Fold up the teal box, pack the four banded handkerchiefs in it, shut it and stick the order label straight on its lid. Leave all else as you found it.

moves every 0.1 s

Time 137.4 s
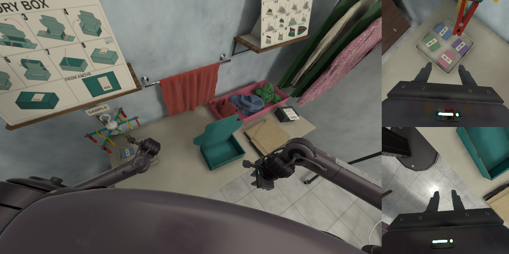C556 R573661282499600500521500598030e624574233 L431670320456587524547499588068e392604249 E510555

hold
R500502499 L500501499
R499507499e500508501 L500507499e501509500
R499515499e500517501 L499516499e501518500
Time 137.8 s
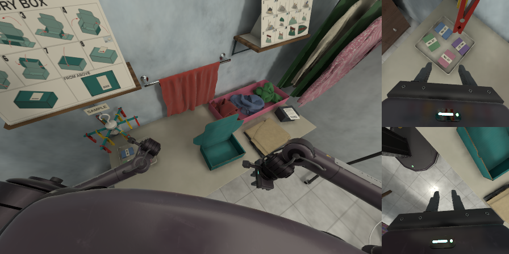C556 R572662282499600500521500598030e624574233 L431670320456587524547499588068e392604249 E510555

R500522499e500523501 L499522499e501523500
R500526499e499524500 L500526499e502524500
R500524499e499523500 L500524499e502523500
R500522499e499522501 L500521499e502522500
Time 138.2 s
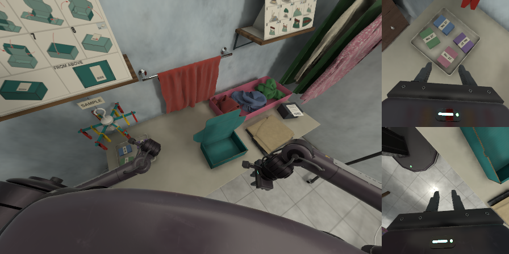C556 R572663282499600500521500598030e624575232 L431671320456587524547499588068e392605249 E510555

R500519499e500521501 L500519499e501521501
R499519499e500521501 L500520499e501521501
R499516499e500520501 L499517500e500520501
R500510499e500516501 L499510500e499517501
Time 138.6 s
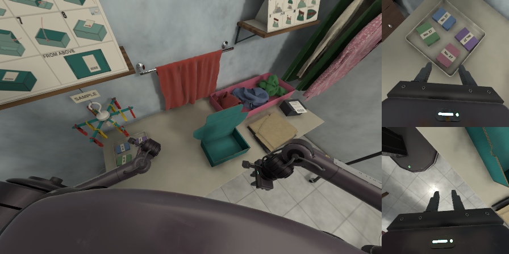C556 R572662282499600500521500598030e624575233 L431671320456587524547499588068e392605249 E510555

R500503499
hold
hold
hold
hold
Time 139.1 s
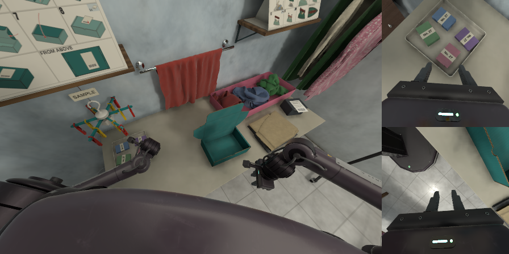C556 R572661282499600500521500598030e624574233 L431669320456587524547499588068e392604249 E510555

L495504509500491502500
L491507519501482504500
L489507523501479505500
L489507523500479505500
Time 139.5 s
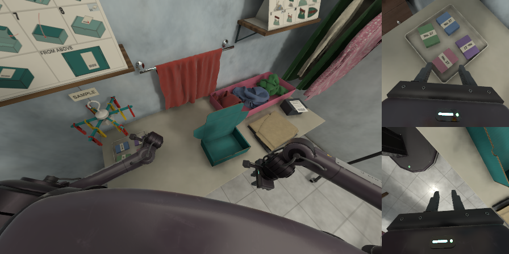C556 R572661282499600500521500598030e624574233 L428672327448584514527500596068e397608257 E510555

L489508522500480504500
L488507522501480504500
L487507522501479505500
L485508524501480504500
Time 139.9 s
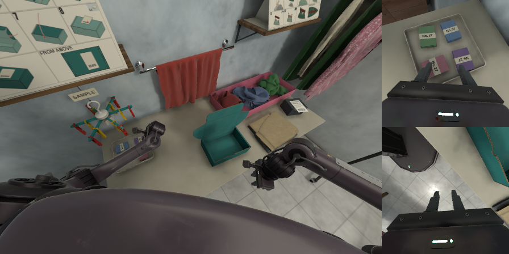C556 R572661282499600500521500598030e624574232 L423675337440580496495501600068e408611268 E510555

L480510528501480502500
L477512529500481500500
L482510522500486500500
L488506512500492500500
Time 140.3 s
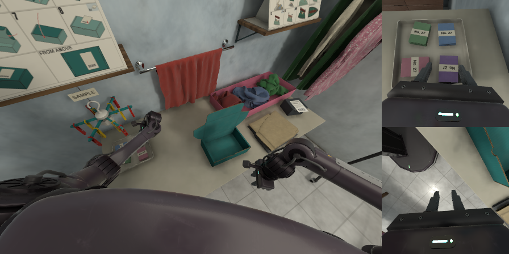C556 R572661281499600500521500598030e624574232 L415680348441579481470501595068e422612279 E510555

L493502505
hold
L499499499501500500500
hold
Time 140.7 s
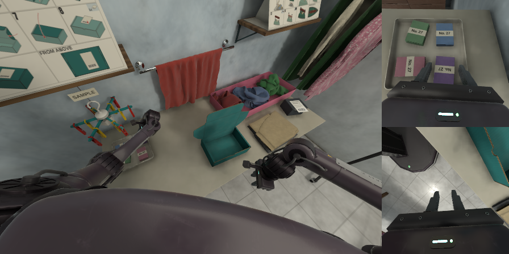C556 R572661281499600500521500598030e624574232 L413681350442579478465500594068e423611281 E510555

L500501500
L499508500
L498513500
L499513499
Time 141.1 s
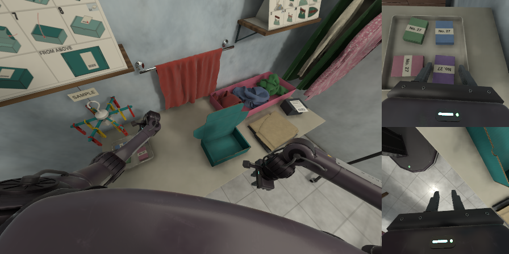C556 R572661281499600500521500598030e624574232 L413684351442579478465500594068e425612281 E510555

L500508499
L500504498
hold
hold
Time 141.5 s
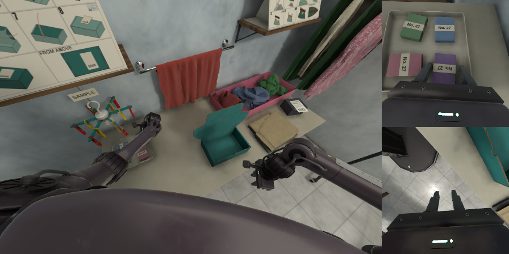C556 R572661281499600500521500598030e624574232 L413687351442579478465500594068e427612282 E510555

L499499499500500500480
hold
hold
hold
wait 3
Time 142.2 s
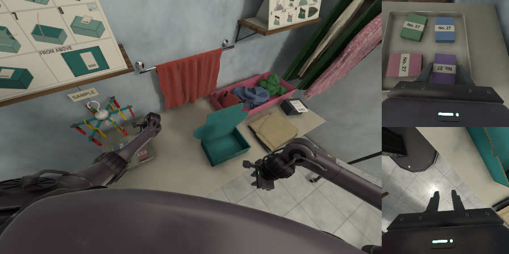C556 R572661281499600500521500598030e624574232 L412687351442579478465500594061e427612282 E510555

hold
hold
hold
hold
hold
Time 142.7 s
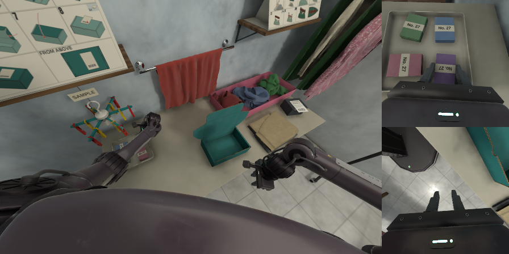C556 R572661281499600500521500598030e624574232 L412687351442579478465500594051e427612282 E510555

L500488497500505500500
L501479494500511500500
L502484490500516500500
L503493488500519500500
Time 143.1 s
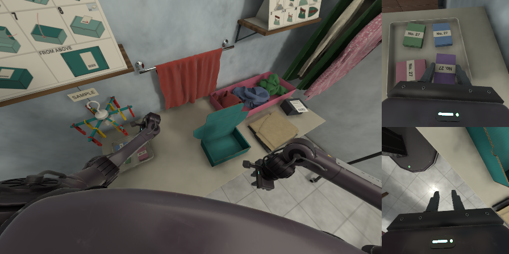C556 R572661281499600500521500598030e624574232 L413681349440579485476500597050e418612275 E510555

L505498488500521500500
L505500489500522500500
L504500489500522500500
L504500488500522500500
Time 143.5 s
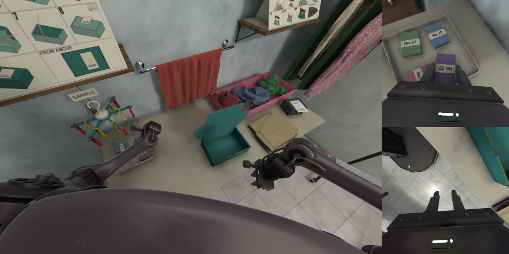C556 R572661282499600500521500598030e624574232 L415680344439579508513500599050e408612266 E510555

L504500488500522500500
L504500488500521500500
L504499488500521500500
L504499488500521500500
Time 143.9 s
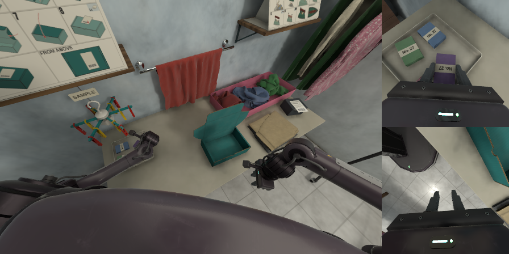C556 R572661282499600500521500598030e624574232 L418681339444579527544500590050e399608256 E510555

L504500488500522499500
L504500488500522499500e481486479
L504499488500521500500
L504499489500521500500
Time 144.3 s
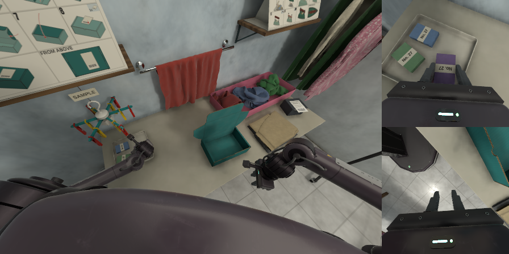C556 R572661282499600500521500598030e624574233 L419681334457579543571500570050e390602248 E510555

L504500489500522500500
L504501489500521500500
L503504491501514500500
L501507495501507500500
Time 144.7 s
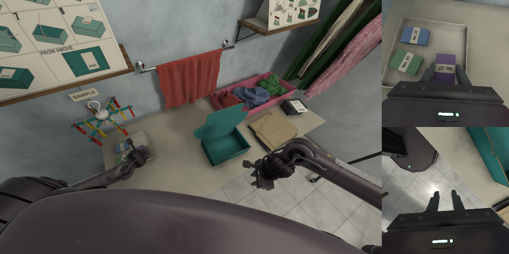C556 R572661282499600500521500598030e624574233 L421682330471579554588500547050e383595243 E510555

L500506498500503500500
L500504499500501500519
hold
hold
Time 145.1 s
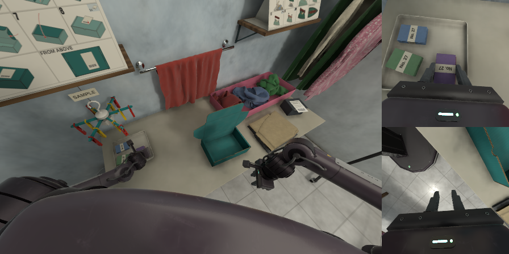C556 R572661282499600500521500598030e624574233 L421684329472579555590500545050e383595243 E510555

hold
hold
hold
hold
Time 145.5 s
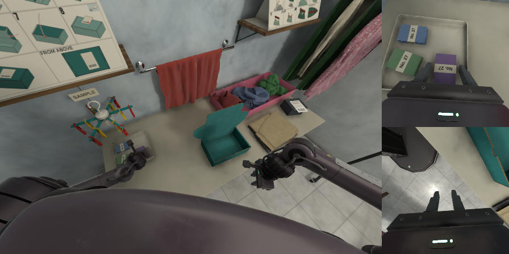C556 R572661282499600500521500598030e624574233 L421684329472579555589500545069e383595243 E510555

L500502500504500502500
L500505500508500504500
L499506500510500505500
L499505500510500505478
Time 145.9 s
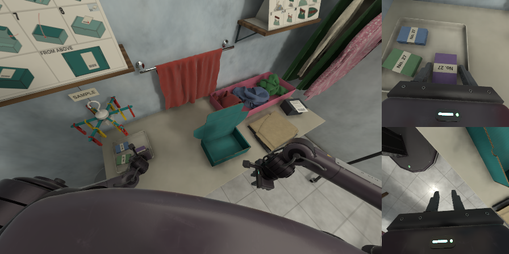C556 R572661282499600500521500598030e624574233 L421685330469572562589500545069e385597246 E510555

L500503500506500503500
hold
L500500499501500500500
hold
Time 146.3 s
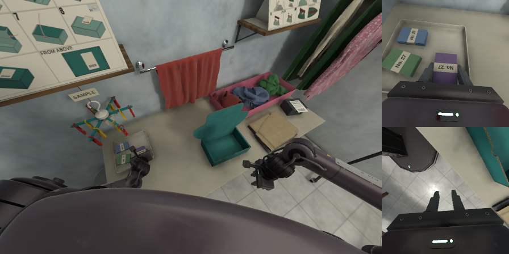C556 R572661282499600500521500598030e624574233 L421686330467567567589500545054e387600247 E510555

hold
hold
hold
L496489499500505500500
L492479498500510500500
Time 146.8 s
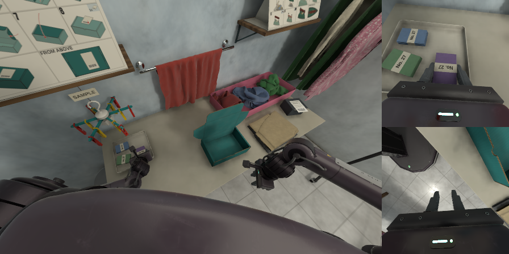C556 R572661282499600500521500598030e624574233 L420685330469567567591500542052e385598246 E510555

L488484497500515500500
L487494497500519500500e476461508
L486498497500521500500
L485499497500521500500
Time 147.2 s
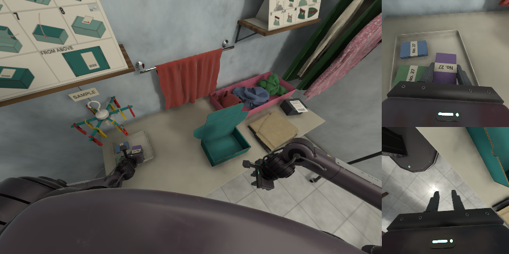C556 R572661282499600500521500598030e624574233 L416680329484567573598500521051e375581249 E510555

L485500496500521499500
L486499497500521499500
L486499498500521500500
L486499499500521500500
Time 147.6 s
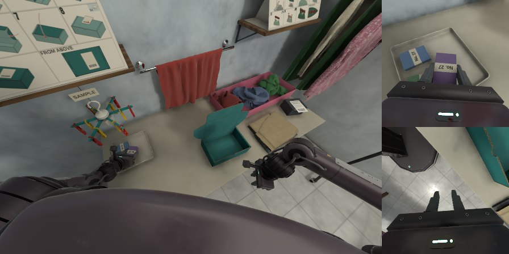C556 R573661282499600500521500598030e624574233 L409681328512567573599500485051e371569253 E510555

L486499500500521500500
L486499502500521500500
L486499503500521500500
L486499503500521500500
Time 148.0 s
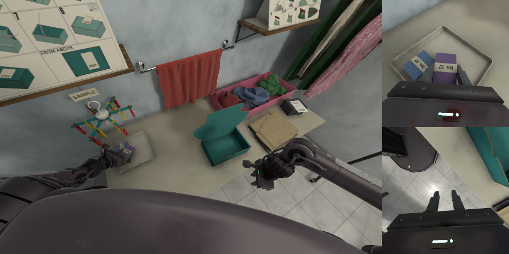C556 R573661282499600500521500598030e624574233 L403681329534567566589500454051e370564255 E510555

L486499503500521500500
L487499503500521500500
L487499506500521500500
L485499509500521500500
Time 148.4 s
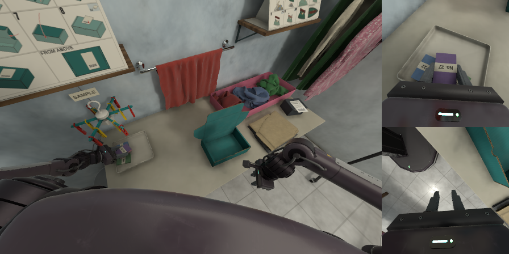C556 R573661282499600500521500598030e624574233 L397681330551567554572500431051e371566257 E510555

L484499513500519500500
L485499516500516500500
L488500516500513500500
L492503511500510500500
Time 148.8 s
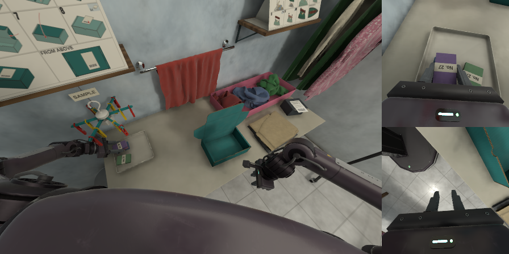C556 R573661282499600500521500598030e624574232 L390681338565567537549500413051e376575264 E510555

L496505507500506500500
L499504503
L501501500500501500518
L501500498500500500500
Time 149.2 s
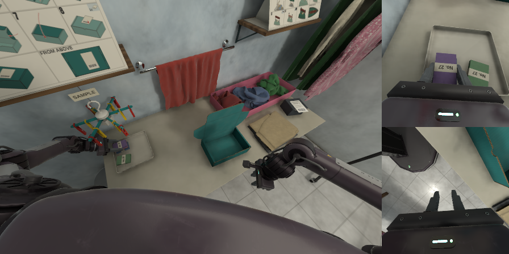C556 R573661282499600500521500598030e624574232 L388683340567567533544500410051e380579270 E510555

hold
hold
hold
hold
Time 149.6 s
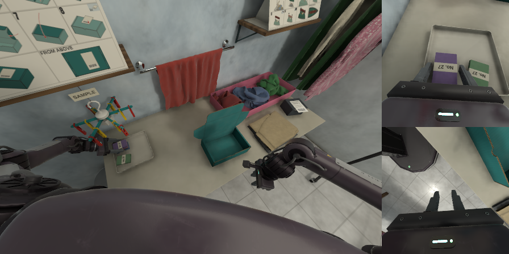C556 R573661282499600500521500598030e624574232 L388683340567567533544500410069e380579270 E510555

L501500499
L501506499
L501509499500500500477
L502506499
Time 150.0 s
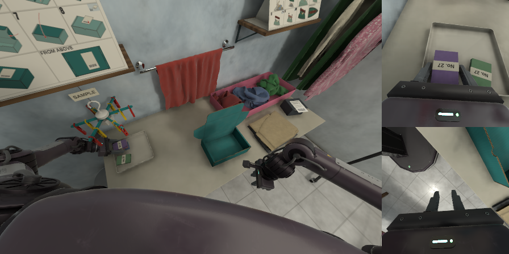C556 R573661282499600500521500598030e624574232 L388686340567567533544500410069e381582271 E510555

hold
hold
hold
hold
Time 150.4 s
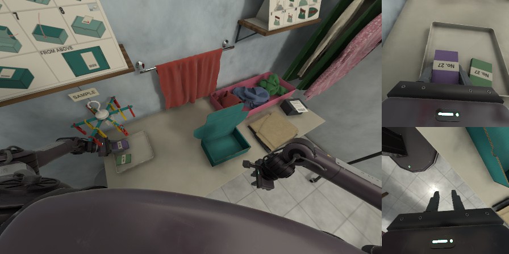C556 R573661282499600500521500598030e624574232 L389686340567567533544500410054e382582271 E510555

L501499499500500501492
hold
L501499499500500500500
hold
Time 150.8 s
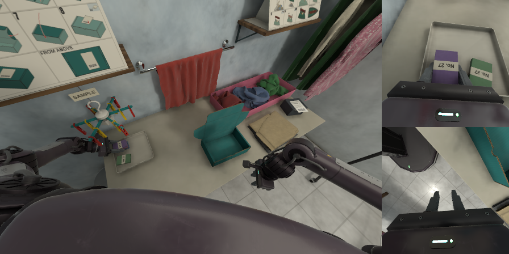C556 R573661282499600500521500598030e624574232 L389686340567567533544500410052e381582271 E510555

hold
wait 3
L501498498
hold
hold
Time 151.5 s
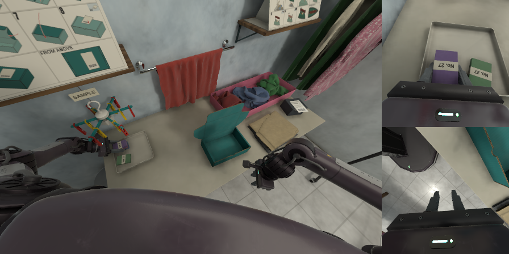C556 R573661282499600500521500598030e624574232 L389686340567567533544500410052e381581271 E510555

hold
L504488493500502500500
L508479485500505500500
L511483475501508500500
